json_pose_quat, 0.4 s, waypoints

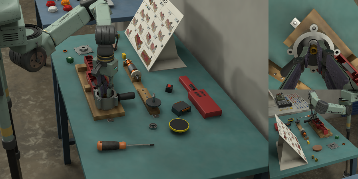R 494 -202 84, 0 0 -100, -70 71 0, 15. Base. Camera 178 -1494 974, 26 79 -55, 95 -30 3
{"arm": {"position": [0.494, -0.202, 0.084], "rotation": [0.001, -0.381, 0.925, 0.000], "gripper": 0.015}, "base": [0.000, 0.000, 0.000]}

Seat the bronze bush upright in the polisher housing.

{"arm": {"position": [0.494, -0.202, 0.074], "gripper": 0.007}}
